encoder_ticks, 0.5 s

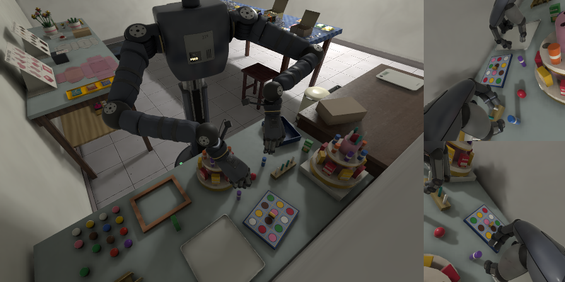R joints 66 29 -79 87 55 -54 23, 604 -47 129, -1 -1 -100, 79 61 -1, 27, tips 14 26 124, 24 67 125, 6 68 125, -10 40 66, -22 39 60. L joints 61 48 -81 117 38 -64 56, 505 132 129, -1 0 -100, -94 33 1, 27, tips 15 -26 125, 24 -68 125, 6 -68 125, -10 -40 66, -21 -39 59. Torso joints 760. Base. Camera 936 -235 740, -66 21 -73, 35 94 -5
2797,2381,1153,3041,2679,1437,2313,27,14,26,124,24,67,125,6,68,125,-10,40,66,-22,39,60,2746,2598,1122,3374,2476,1324,2682,27,15,-26,125,24,-68,125,6,-68,125,-10,-40,66,-21,-39,59,760,0,0,2048

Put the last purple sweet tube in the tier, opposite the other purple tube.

2745,2337,1147,2973,2585,1471,2386,26,15,26,124,24,68,125,6,67,125,-10,40,66,-21,39,60,2678,2586,1108,3325,2392,1376,2711,27,15,-26,125,24,-68,125,6,-67,125,-10,-40,66,-21,-39,59,761,0,0,2048
